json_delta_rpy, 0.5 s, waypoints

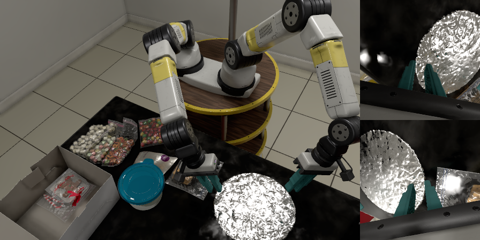R 626 320 46, -12 37 -92, 29 -88 -39, 21. L 499 533 45, 27 -28 -92, 64 -66 39, 21. Camera 1071 564 908, -54 -42 -73, -54 83 -8

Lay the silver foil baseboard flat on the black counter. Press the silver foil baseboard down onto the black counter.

{"right": {"position": {"x": -45.5, "y": -34.0, "z": 90.2}, "rotation": {"roll": 14.5, "pitch": 4.7, "yaw": 0.5}, "grip": 0.56}, "left": {"position": {"x": -44.7, "y": -34.5, "z": 90.4}, "rotation": {"roll": -10.9, "pitch": -10.7, "yaw": 1.2}, "grip": 0.60}}
